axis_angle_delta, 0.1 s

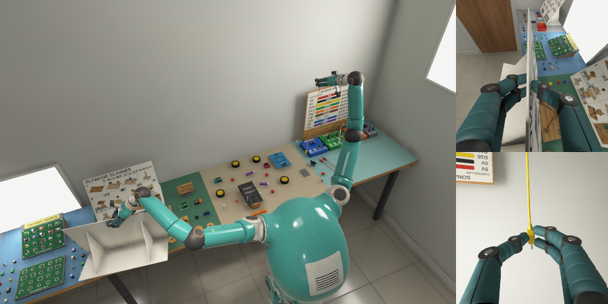R 543 -378 1500, 89 20 -41, -22 98 0, 5, tips 0 -13 144, 12 9 146, -12 10 146. L 287 850 1216, 15 77 -62, 98 -18 2, 0, tips 0 5 145, 12 -11 145, -12 -6 145. Base. Camera -688 524 2305, 73 -20 -66, -34 -94 -8

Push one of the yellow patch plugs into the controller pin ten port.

right position: 0.0 0.0 0.0; gripper: 0.0; thumb: 0.0 3.1 -1.9; index: 0.0 -2.5 -1.3; middle: 0.0 -2.4 -1.3
left position: 0.0 0.0 0.1; thumb: 0.0 -2.6 -1.7; index: 0.0 2.1 -1.1; middle: 0.0 2.7 -1.7
